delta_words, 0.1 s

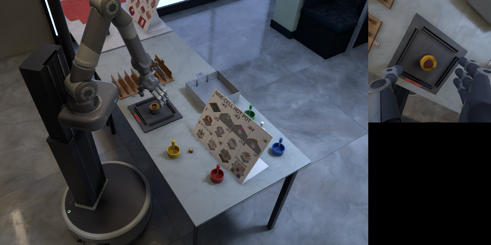R -183 1273 1407, 14 99 9, 86 -7 -50, 132, tips 0 -79 176, 30 77 179, 0 76 178, -30 77 178. Base. Camera 2199, 0 73 69, 100 0 0

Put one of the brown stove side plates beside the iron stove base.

R up 9 tipaway 0 close 17t500507500i500490500m500488500r500489500 B500500500
